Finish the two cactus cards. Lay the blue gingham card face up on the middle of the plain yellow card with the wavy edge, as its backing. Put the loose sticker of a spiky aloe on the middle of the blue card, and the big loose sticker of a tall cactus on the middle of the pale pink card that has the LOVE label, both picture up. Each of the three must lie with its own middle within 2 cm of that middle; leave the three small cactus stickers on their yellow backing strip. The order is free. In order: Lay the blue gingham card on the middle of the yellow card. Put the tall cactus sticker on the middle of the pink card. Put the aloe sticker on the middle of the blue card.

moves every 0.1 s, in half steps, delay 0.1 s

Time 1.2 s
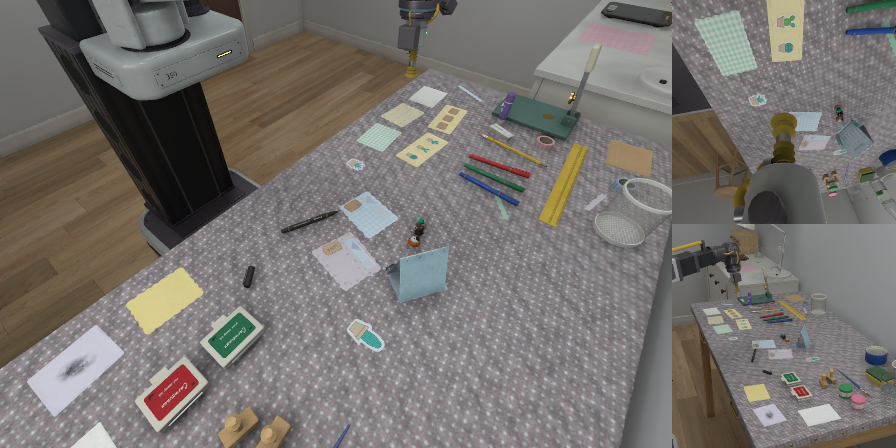C549 R536574412503599486584490446040e511529426

hold
R495508488501502496500
R489520471499508489500
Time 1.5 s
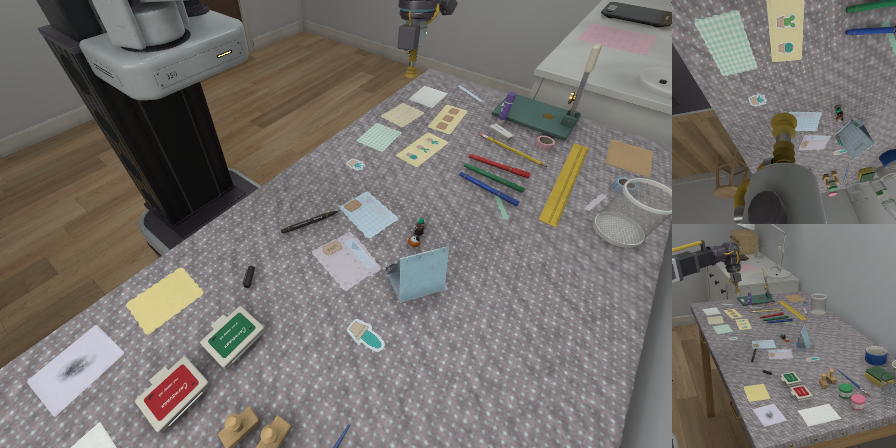C549 R536575411503599486583489446040e511530426

R477536447499512483500
R468550428500512482500
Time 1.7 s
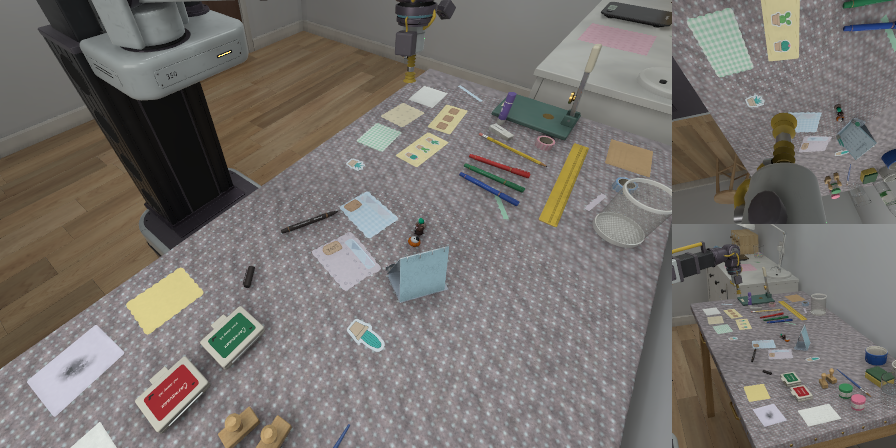C549 R534578407508599485581485443040e507532423

R464558414500512482500
R463560410500512482500
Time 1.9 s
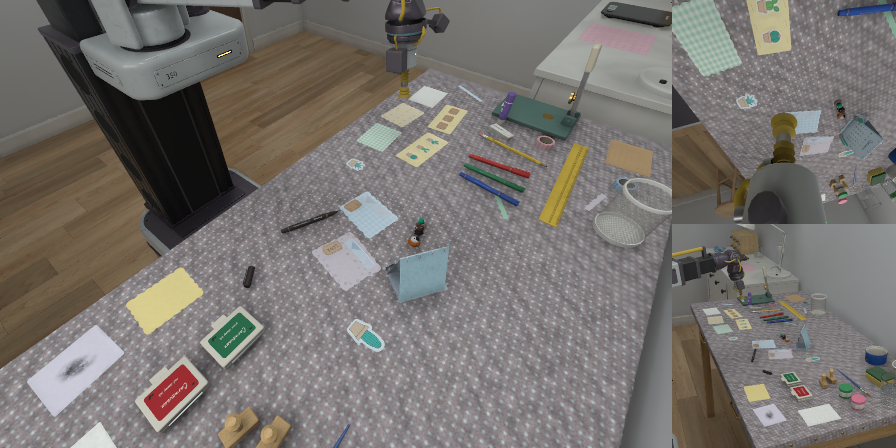C549 R531583399513598486577481440040e502537416

R463560410499514480500
R463562410500514482500
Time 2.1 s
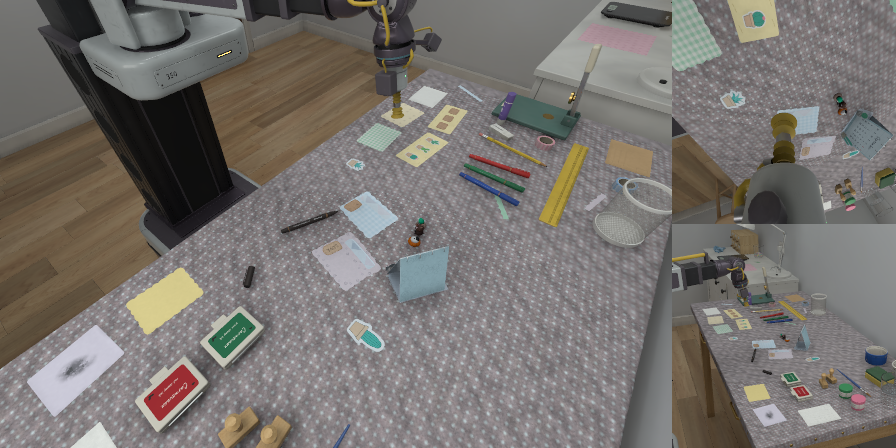C549 R528589391519597485573476436040e496542410

R463562410499514486500
R464564411500514492500
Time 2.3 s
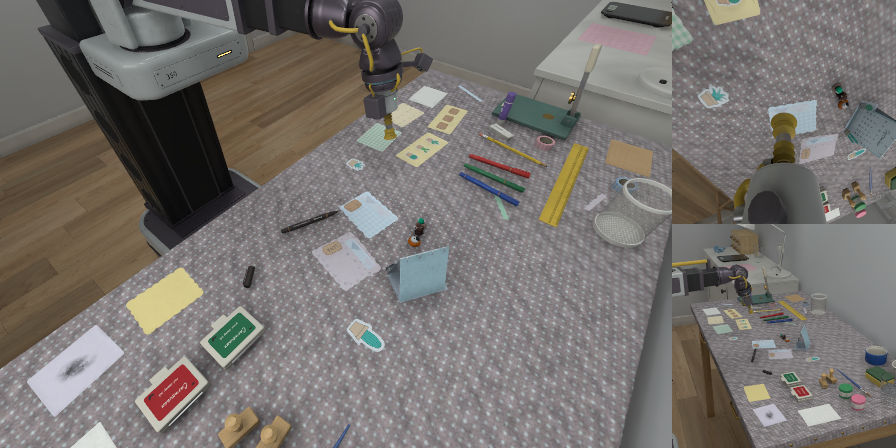C549 R523596380524596484568472432040e492548403

R465560417498514496500
R468558422500514497500
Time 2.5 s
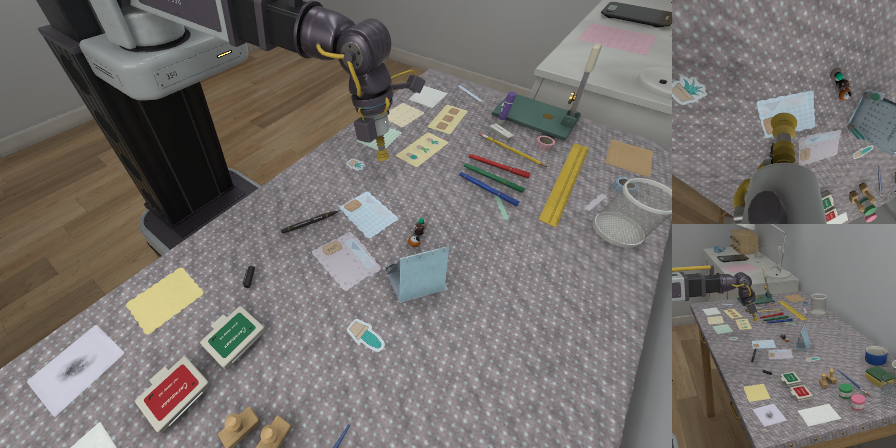C549 R521601374524596483565471430040e489553397

R474552436503514503500
R480546450506514508500
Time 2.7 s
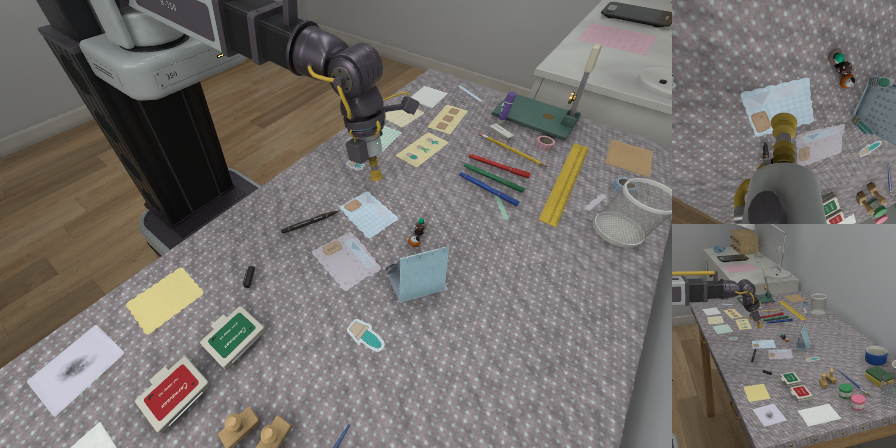C549 R518606368524596483562472427040e487557391

R487532470508512510500
hold
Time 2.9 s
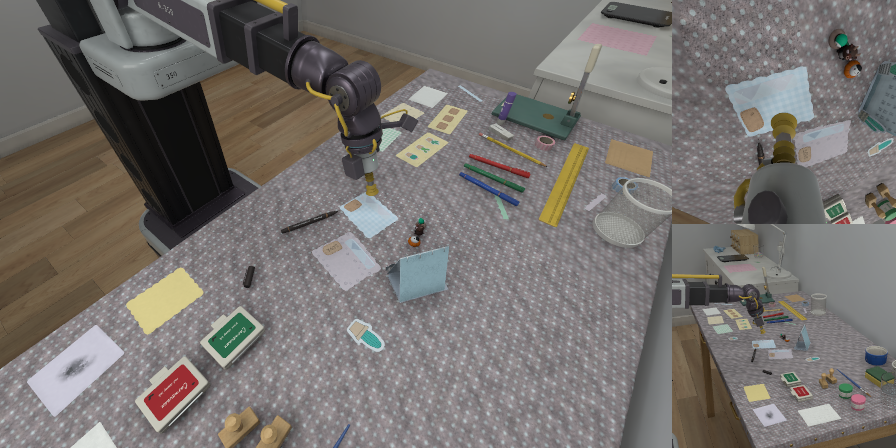C549 R517609364520597484560475424040e488560387

R497504497
R500500500
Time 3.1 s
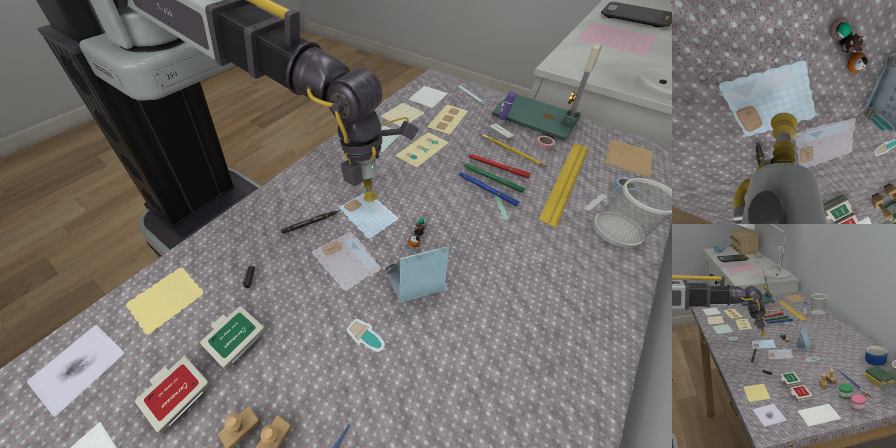C549 R516610364519597485559477423040e488560387

hold
R500504500501500501460
R501520501508500510500
R503538503515500519500
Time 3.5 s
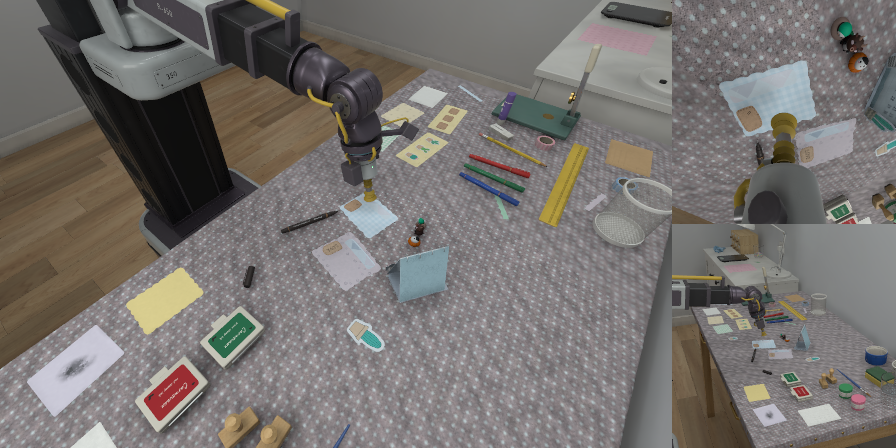C549 R516611364517598486560479423040e489561386

R503548503520500526500
R501548501518500525500
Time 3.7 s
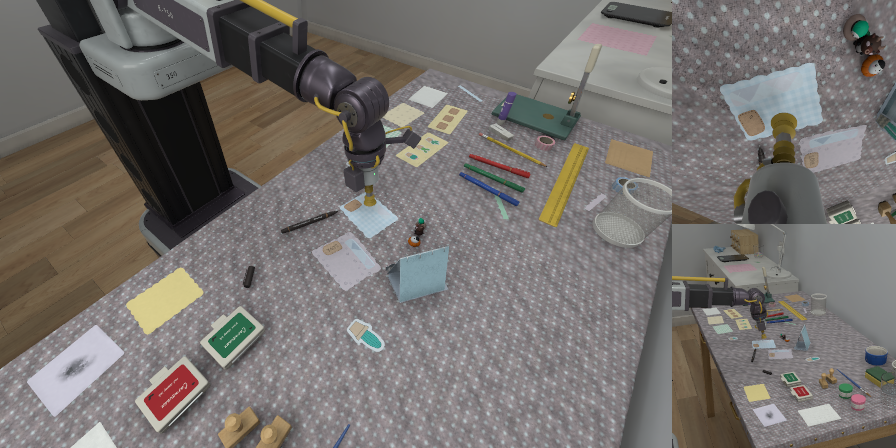C549 R517616364509599492561488422000e493564383

R500540500512500516500
R499528501
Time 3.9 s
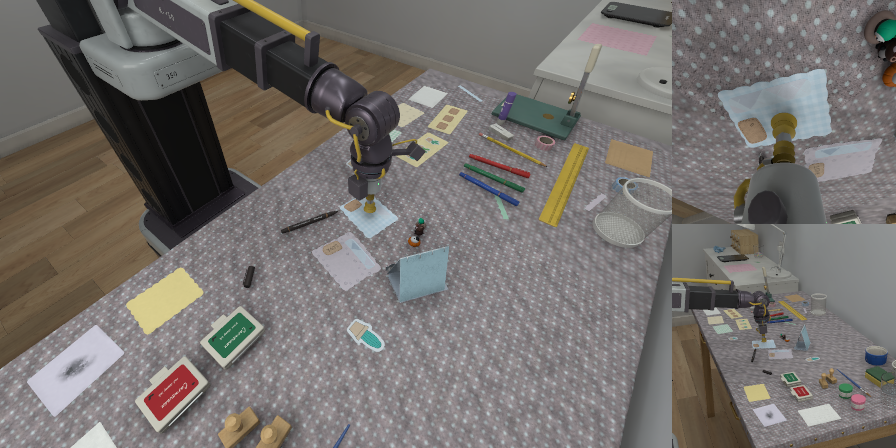C549 R517621364502600498561497421000e496567381

R499514501
hold
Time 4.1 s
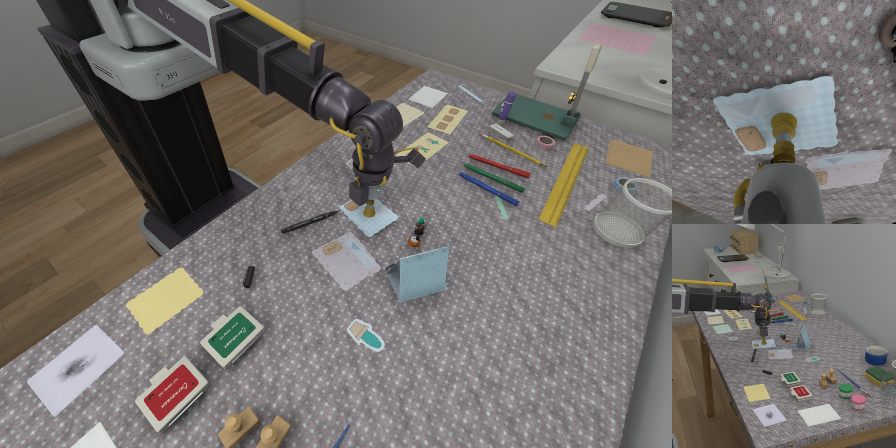C549 R516622364502600498561497421000e496569381

hold
hold
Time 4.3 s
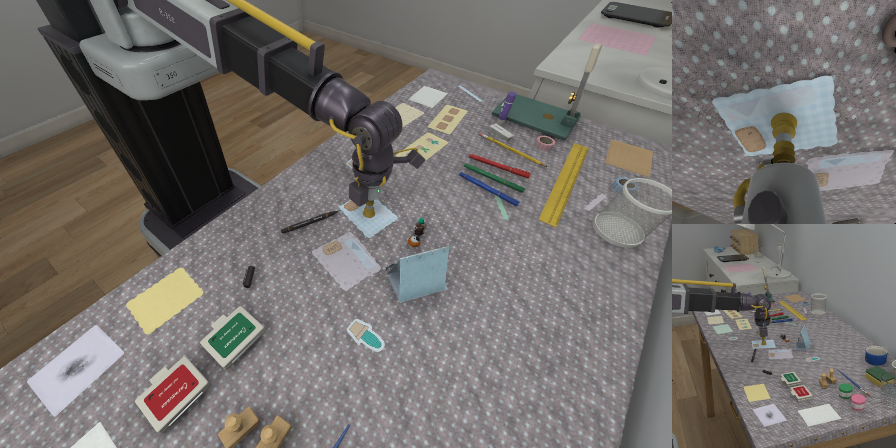C549 R516622364502600498561497421000e496569381

R500492500
R499484499500500497500
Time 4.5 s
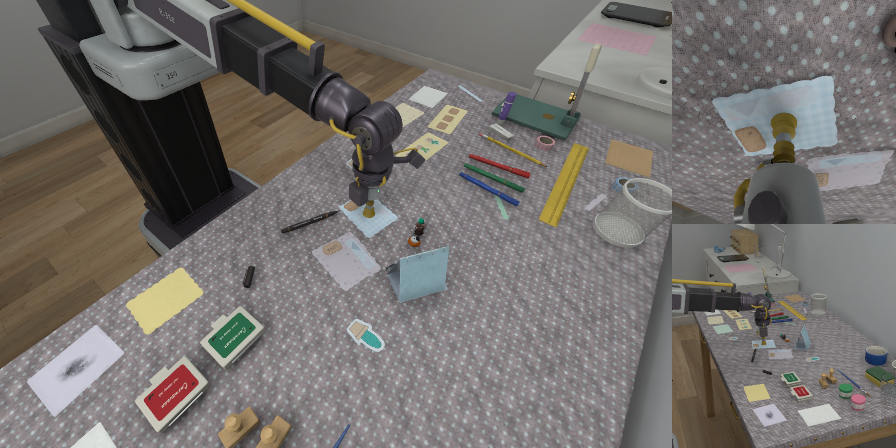C549 R517621364502600498561497421000e496569381

R497468497492500490500
R496458496486500482500
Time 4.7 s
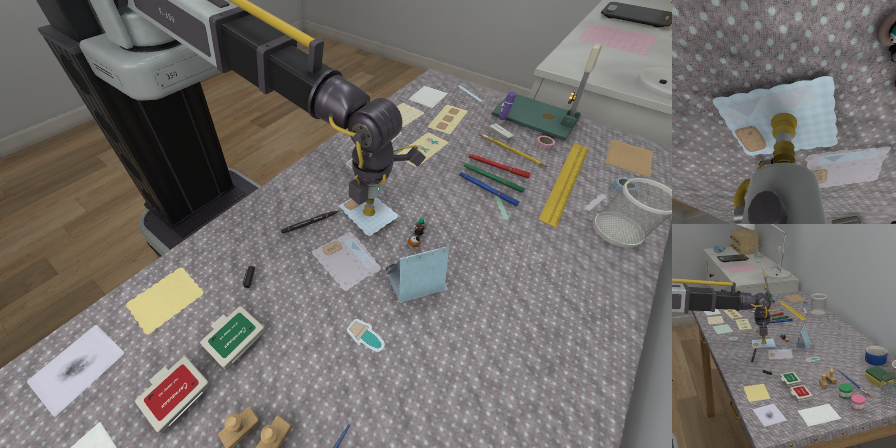C549 R516618364505600495561493421000e495567381

R491454495482500478500
R487458494483500480500
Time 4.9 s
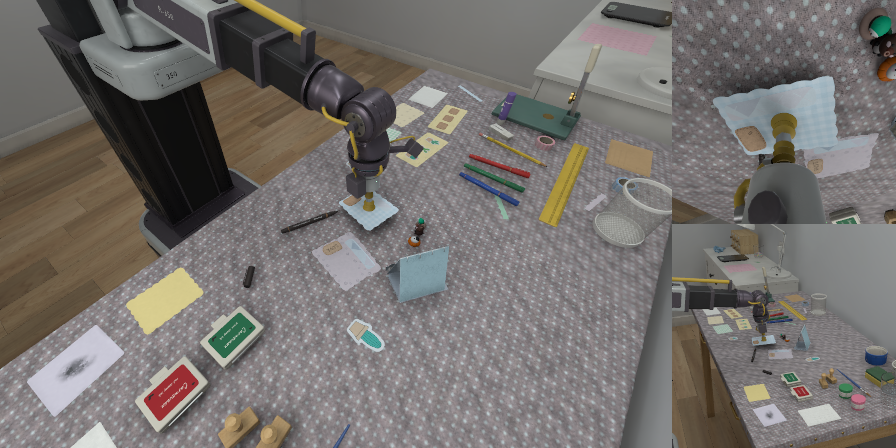C549 R516614364511599491561486422000e491563384

R490472493488500486500
hold
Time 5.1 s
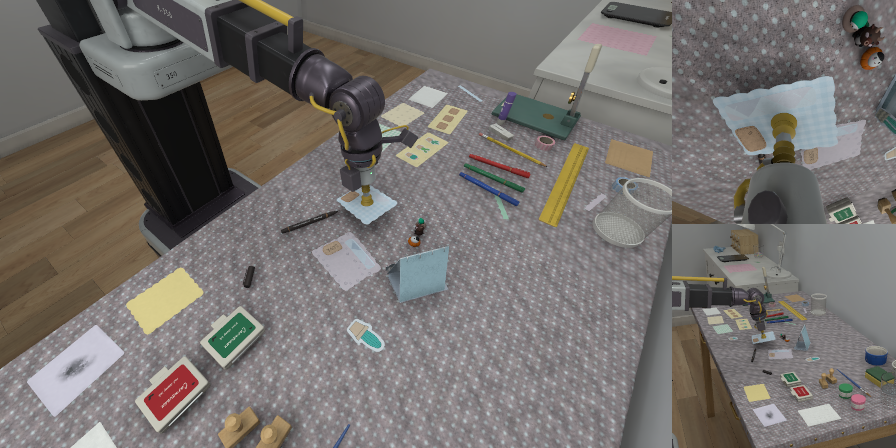C549 R514611363517598486560479423000e487561385

hold
hold
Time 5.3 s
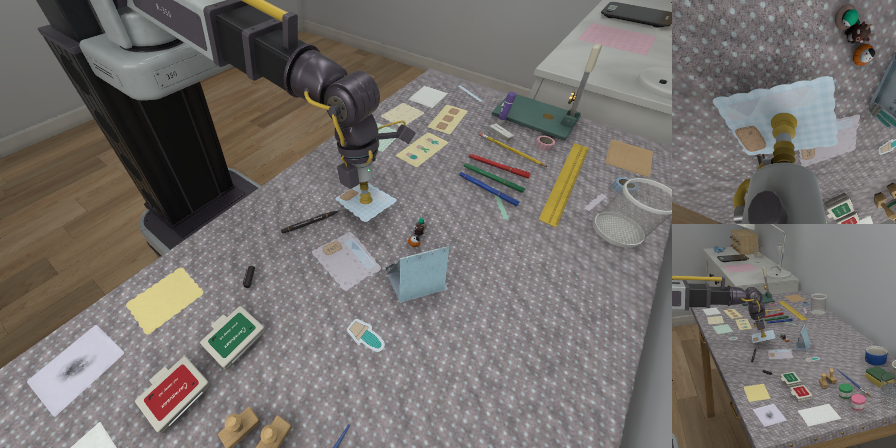C549 R514611363517598486560478423000e487561385

hold
R480492490498514493500
R458484478498528487500
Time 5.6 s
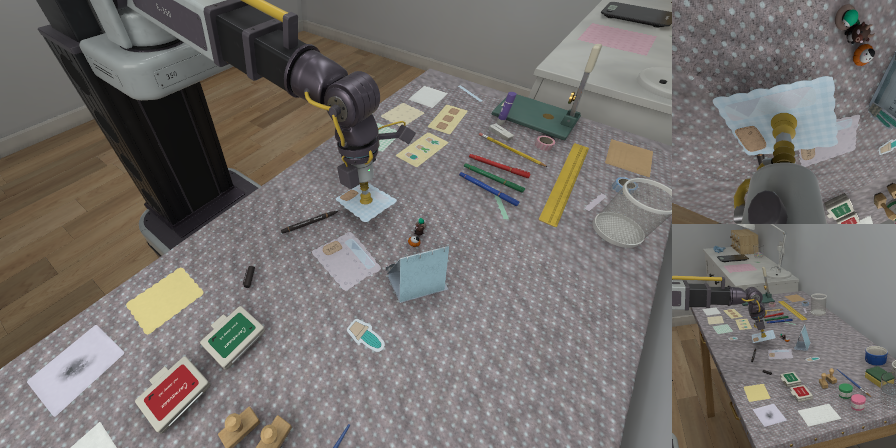C549 R514611363517598486559478422000e486560385

R430476464496540486500
R415476453498542487500
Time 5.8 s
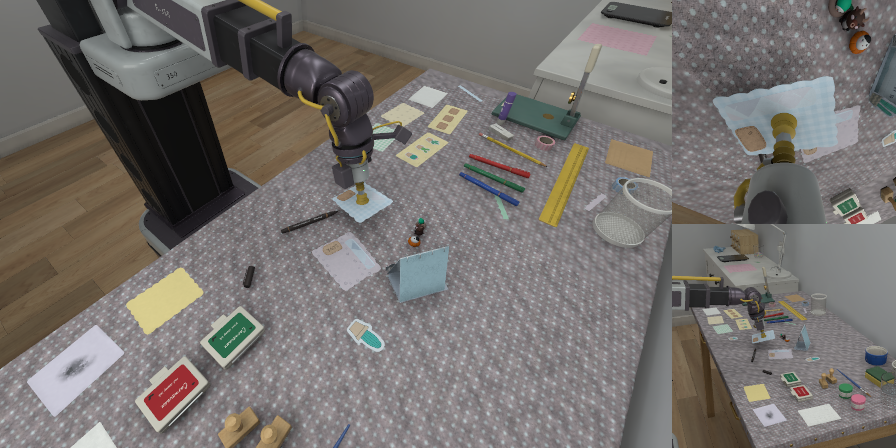C549 R510609360520596483549475417000e480559385

R408478447500542492500
R404482445503542494500
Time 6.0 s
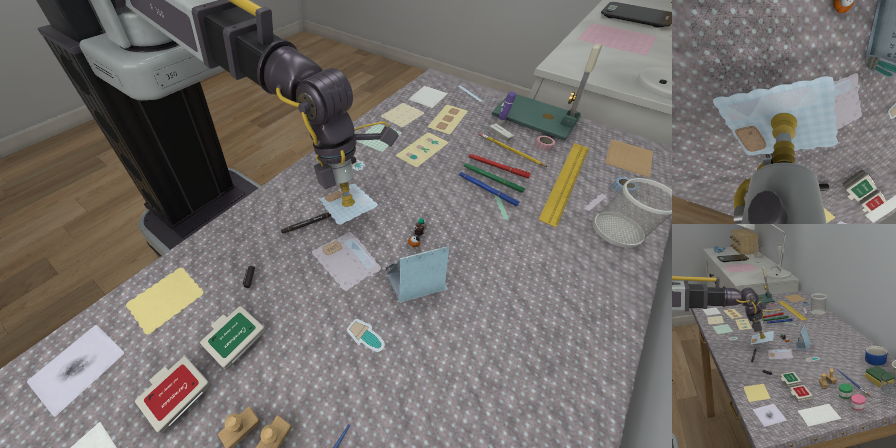C549 R501607356521596480537473411000e472557382

R405486447504544496500
R404490445504544496500
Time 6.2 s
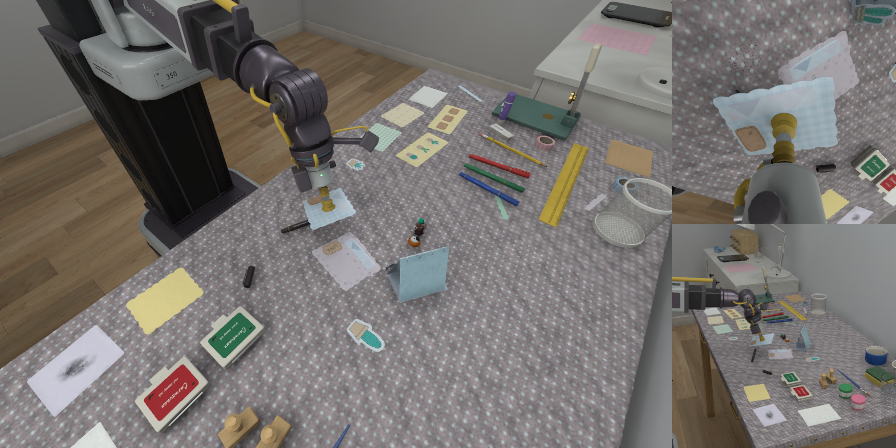C549 R492605351520595478524473407000e465556379

R404492445504544496500
R402496444504544496500
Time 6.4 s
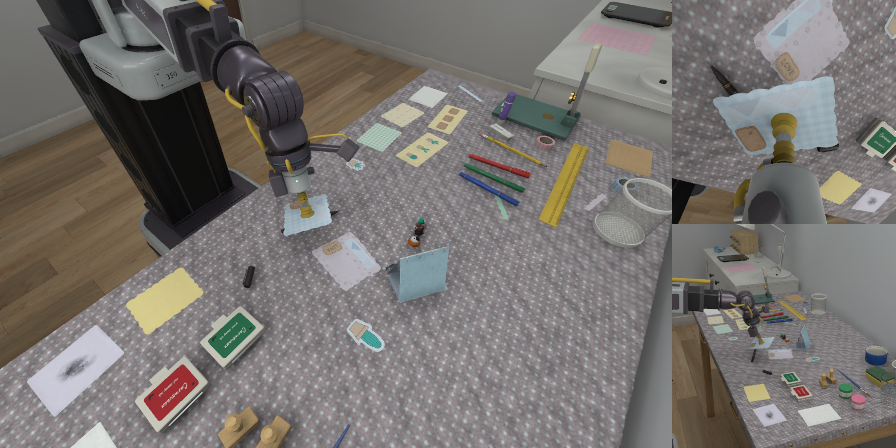C549 R483604345518595477510474404000e458556376

R402498444504544496500
R404502445504542496500
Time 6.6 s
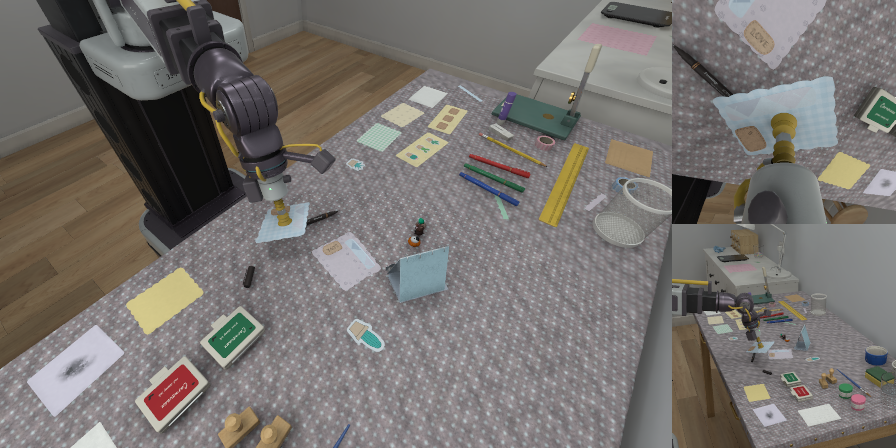C549 R474604340517596475495476403000e451555372

R404506445503542494500
R405510447503542494500
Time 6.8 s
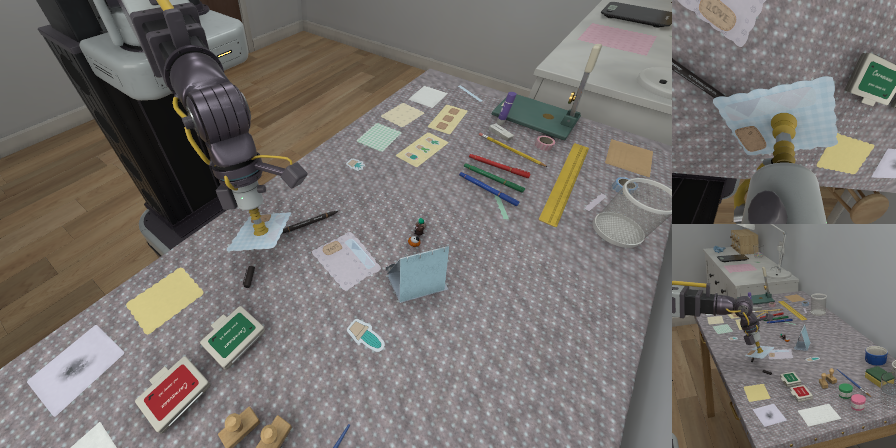C549 R463604334515596474478478405000e444556368

R405514447503544494500
R407518445504542496500
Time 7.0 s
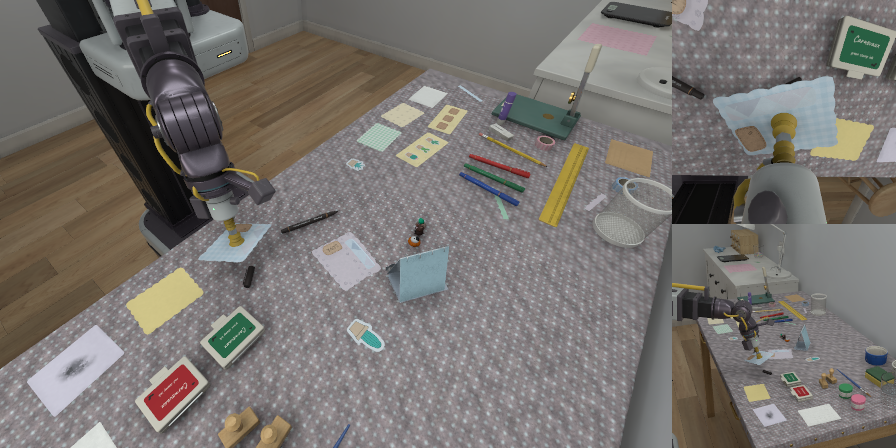C549 R454606329513596473464479409000e437557364

R408524447508540500500
R411532449517538502500
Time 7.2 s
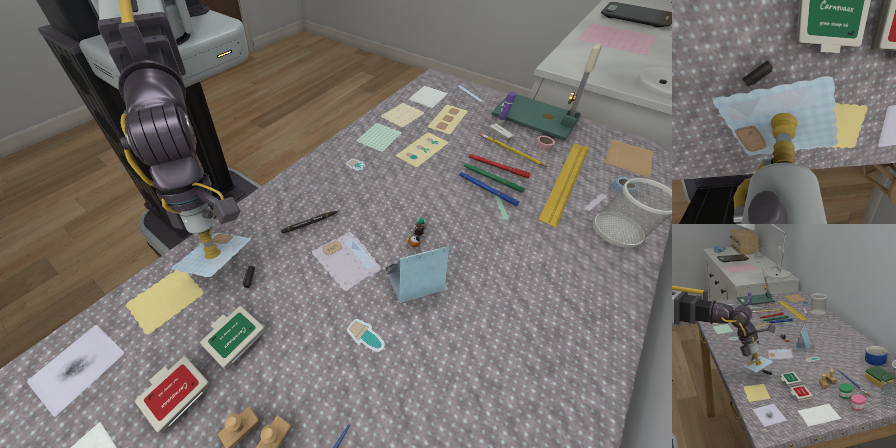C549 R447607325511596473455481413000e431558360

R421540456526536507500
R437546465532530507500
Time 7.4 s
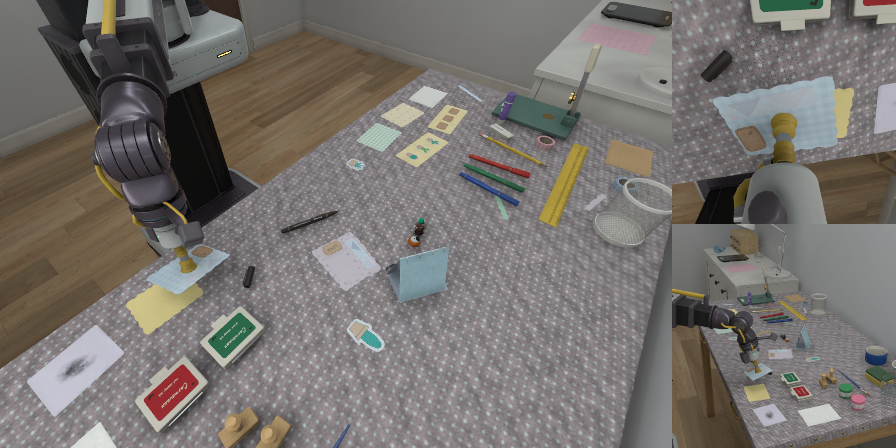C549 R437611319507598480443488419000e426561353

R459548477533524508500
R475546486530518508500
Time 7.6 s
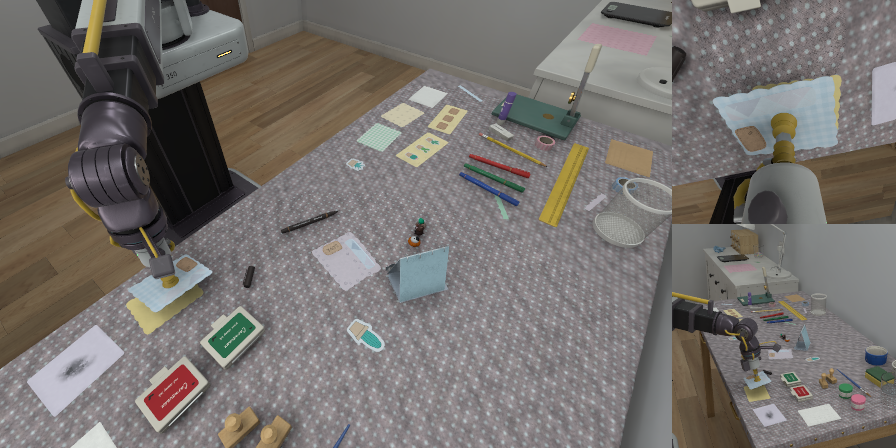C549 R433615317504599488437493422000e424564345

R490536493522510506500
R497522497
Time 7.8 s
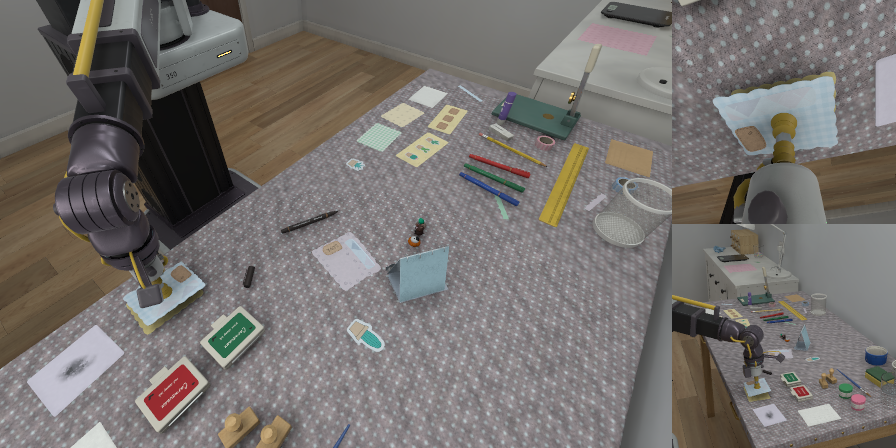C549 R431619316501600497433498425000e425567340

R500510500
hold
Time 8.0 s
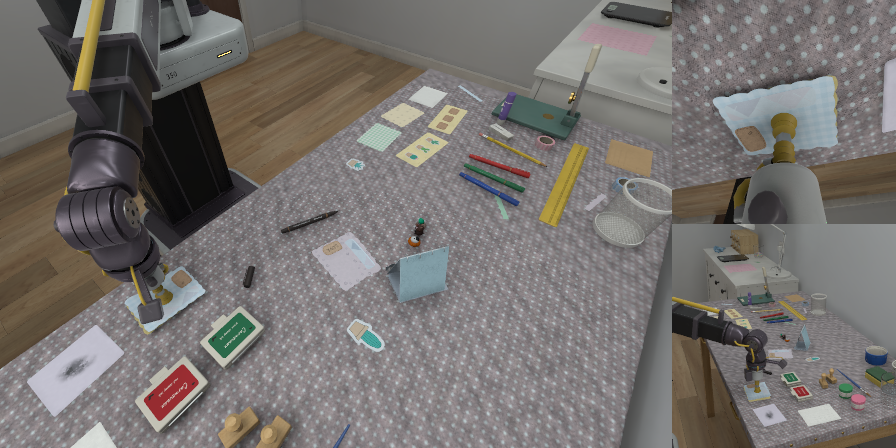C549 R431621316500600500433500426000e425568340

hold
R500500500
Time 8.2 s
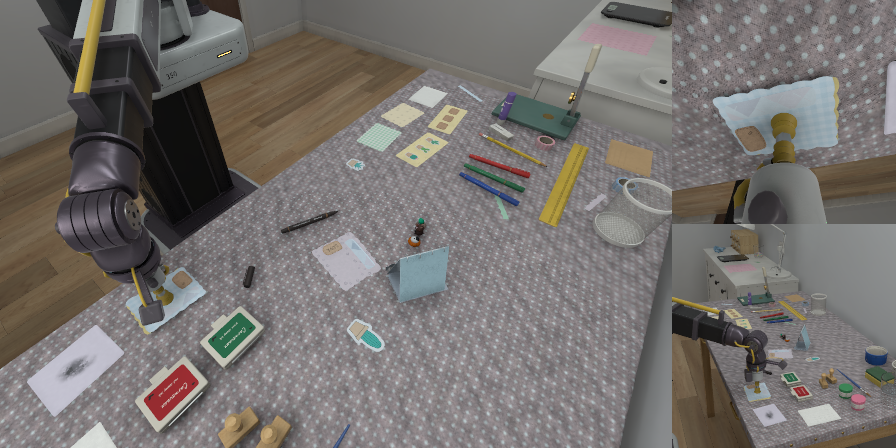C549 R431621316500600500433500426000e425568340

hold
R500500500500500500530
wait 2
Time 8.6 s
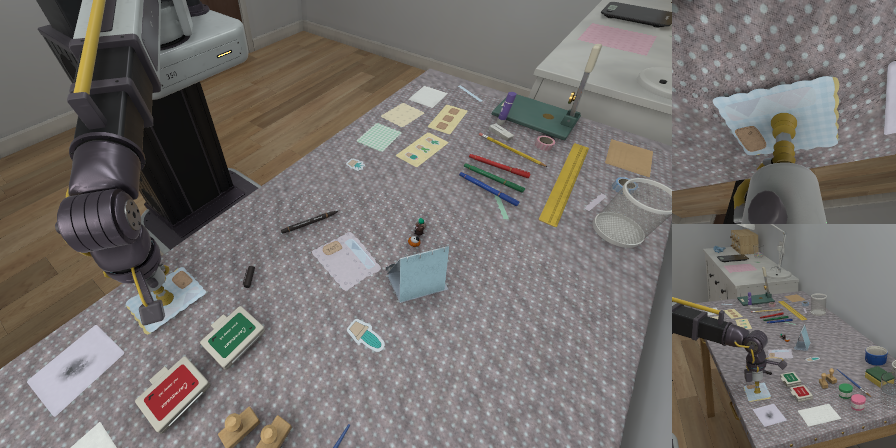C549 R431621316500600500433500426000e425568340

hold
hold
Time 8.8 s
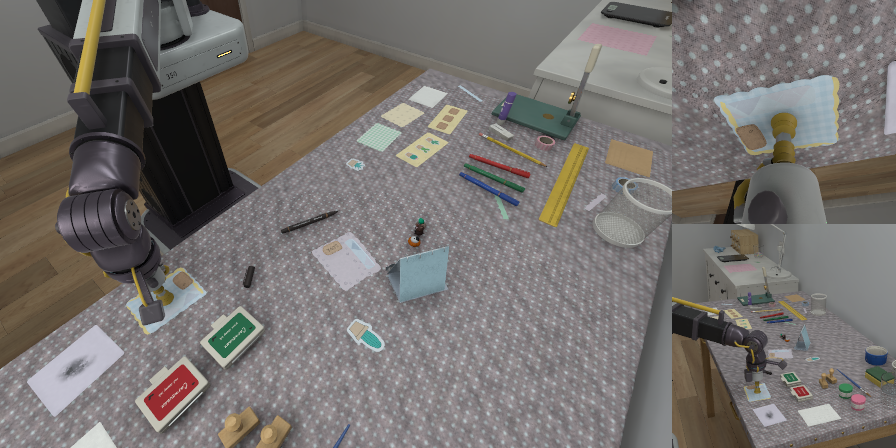C549 R431621316500600500433500426040e425568340

hold
R500494500497500500500
R500482500493500499500
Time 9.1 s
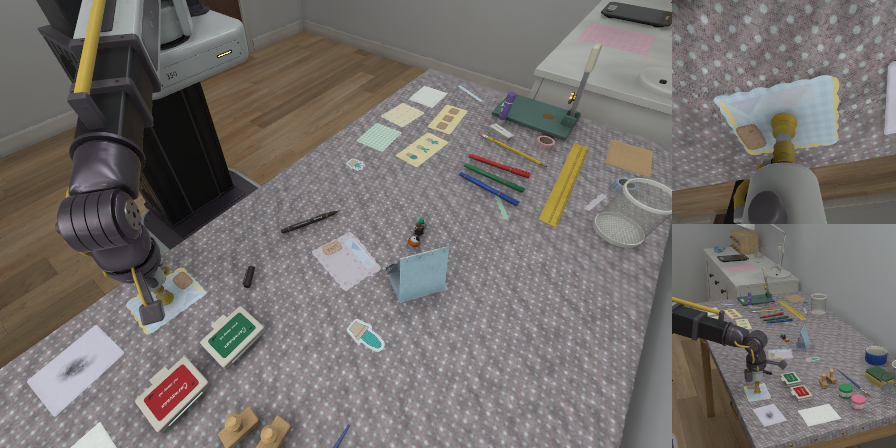C549 R431621316500600500433500426040e425568340

R511466499483500495500
R528450496473496491500
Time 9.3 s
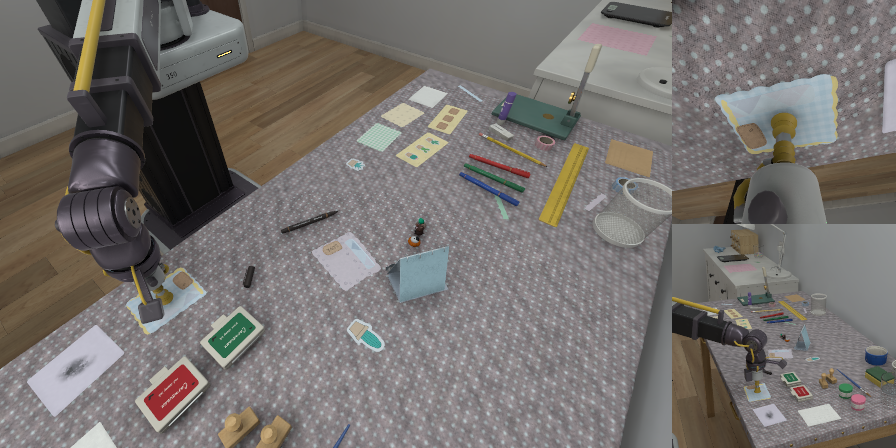C549 R431619316501600497433498426040e425566342

R553444492467494489500
R577446486465492488500
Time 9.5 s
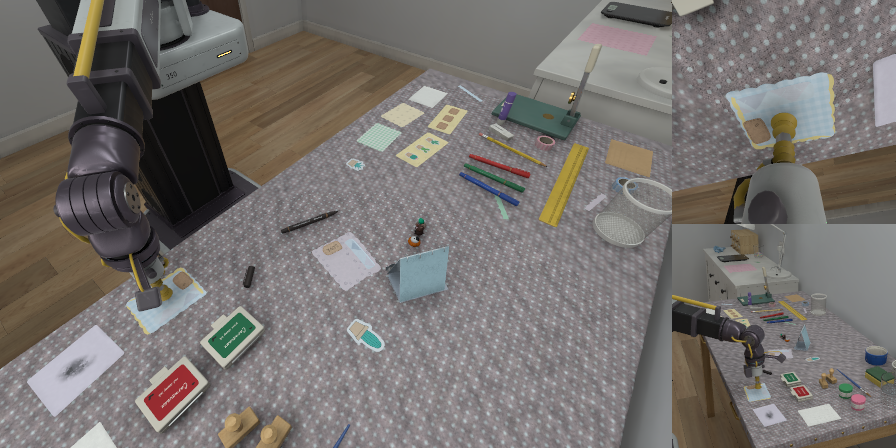C549 R434614315504599487434493425040e426562346

R600454482473490489500
R609466480483488492500
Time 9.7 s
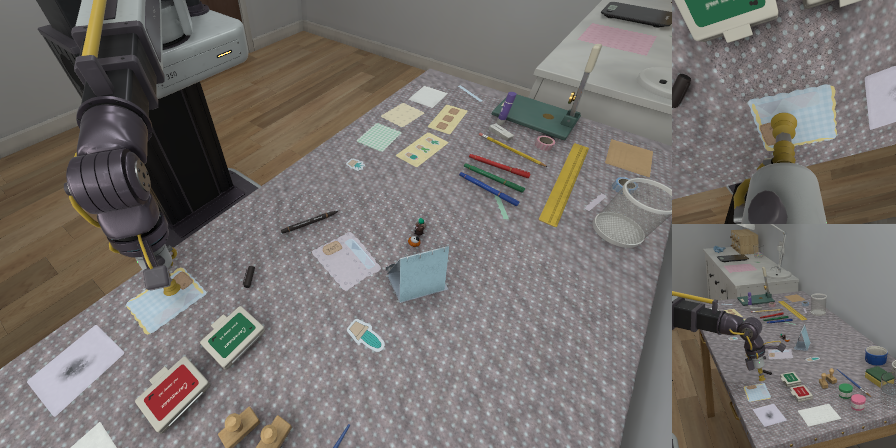C549 R442609314508597477435487425040e432559349

R612474480493486496500
R612482480497486497500
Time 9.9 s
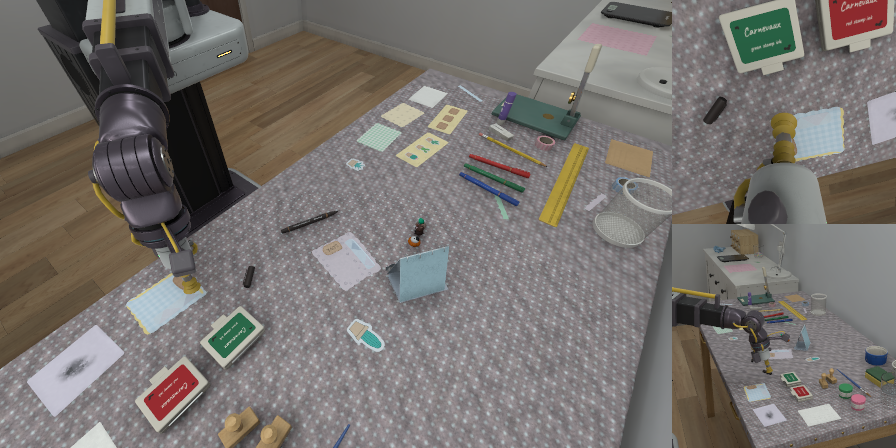C549 R453606312511596473438485423040e440557348

R614488479497486497500
R616492478497486497500
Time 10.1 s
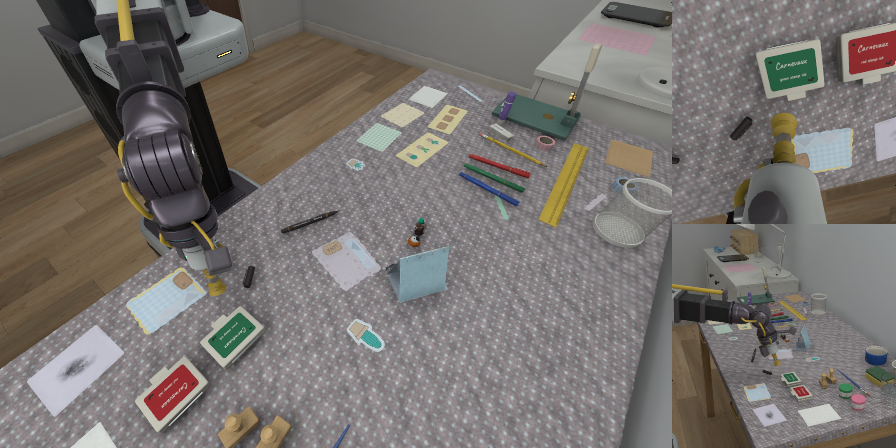C549 R463604310513595472442485420040e449556346

R615496480497486497500
R615500480499484499500
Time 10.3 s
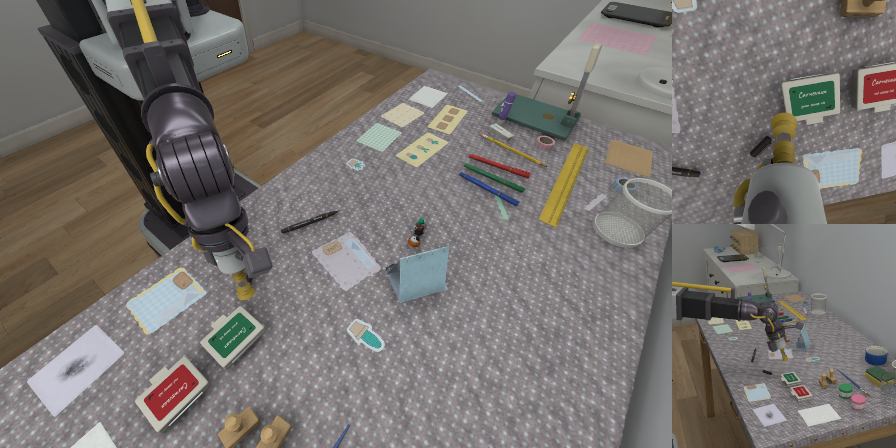C549 R474604308514595472445484418040e458556343

R615504480499484499500
R614508479499486499500
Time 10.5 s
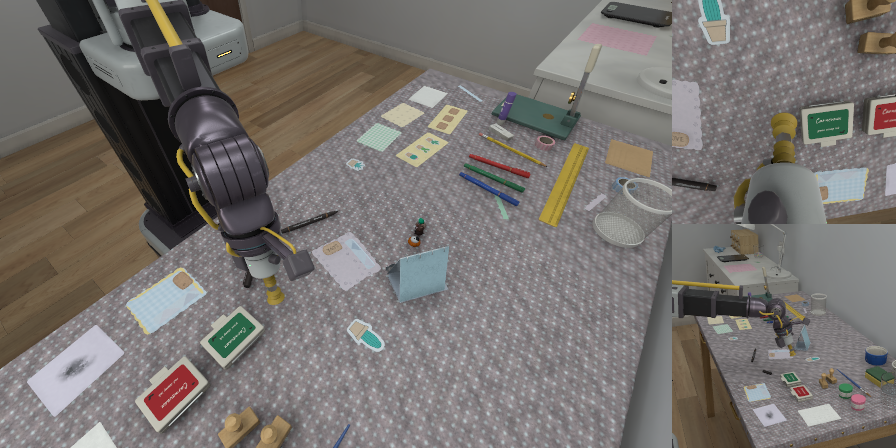C549 R485604306516595472449484415040e467556340

R608514482499486499500
R600518482499486499500
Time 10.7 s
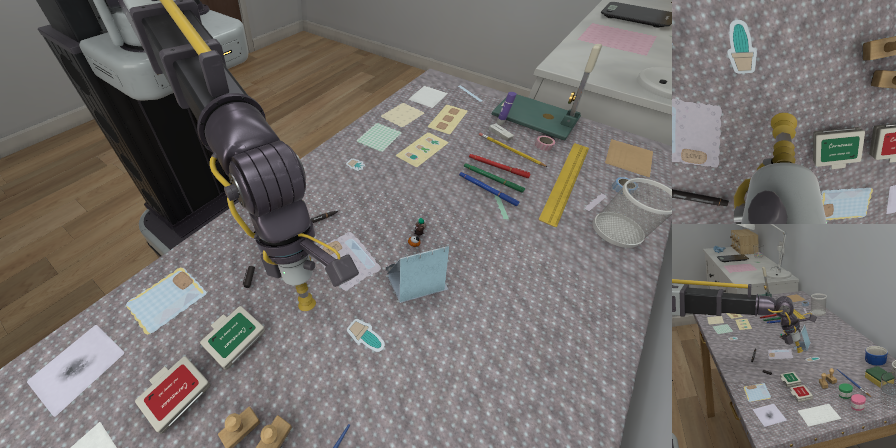C549 R496605304518595473453483413040e476557338

R583522486501486501500
R566524490507486507500
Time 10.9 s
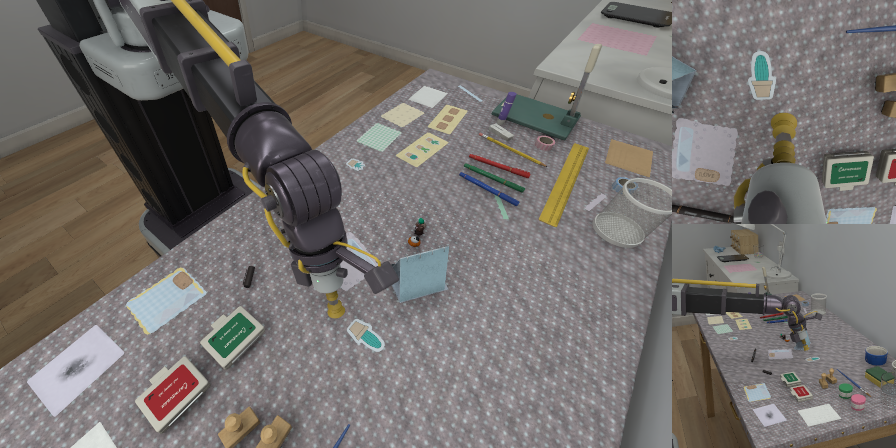C549 R505607303519594473457483411040e483559336

R544522494509490508500
R522512496506494505500
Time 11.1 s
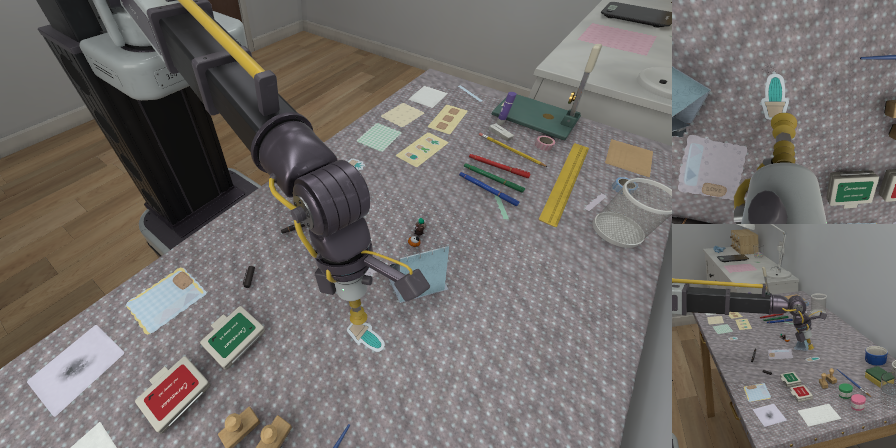C549 R511609302518596476462485409040e489561333

hold
hold
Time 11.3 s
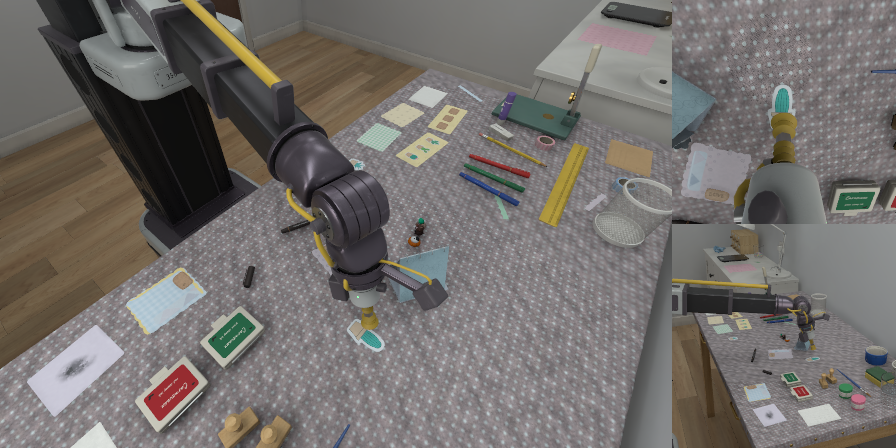C549 R513610301517596478463485408040e490561332

R500500500
hold
R500510500506500505460
